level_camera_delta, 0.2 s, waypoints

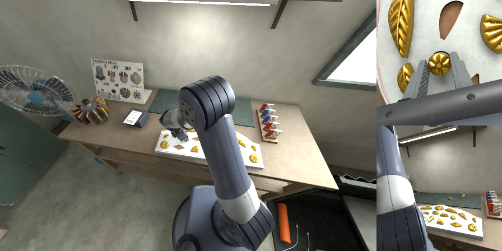R -15 648 417, 34 93 17, 44 0 -90, 33. Base. Camera 707, 0 79 61, 100 0 0

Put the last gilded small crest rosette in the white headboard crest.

R500503501500500500495 B500500500
